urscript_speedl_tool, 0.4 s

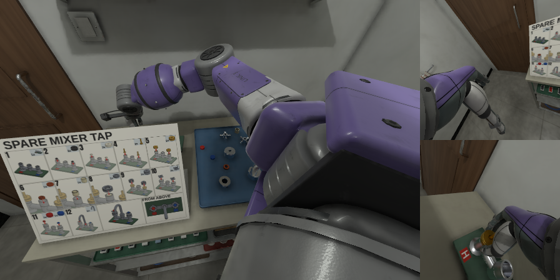R -324 397 485, 0 100 0, -57 0 82, 34, tips 15 22 124, 24 70 126, 6 71 125, -10 40 65. L -424 166 -171, 0 100 0, 86 0 -51, 96, tips 15 12 123, 21 -106 124, 4 -106 125, -13 -107 122. Base. Head -60 43. Camera 485, 0 68 74, 100 0 0

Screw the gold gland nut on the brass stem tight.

speedl(in_tool([0.001, 0.002, -0.001, 0.01, 0.00, 1.47]), a=5) # right
rq_move(210) # right
set_thumb([0.005, 0.021, -0.007]) # right
set_index([-0.003, -0.010, -0.002]) # right
set_middle([-0.001, -0.014, -0.003]) # right
set_ring([0.000, 0.000, -0.008]) # right
speedl(in_tool([0.000, 0.000, 0.000, 0.00, 0.00, 0.00]), a=5) # left
rq_move(0) # left
set_thumb([0.000, 0.000, 0.000]) # left
set_index([0.000, 0.000, 0.000]) # left
set_middle([0.000, 0.000, 0.000]) # left
set_ring([0.000, 0.000, 0.000]) # left
set_base([0.000, 0.000, 0.000])
set_head([0.00, 0.00])
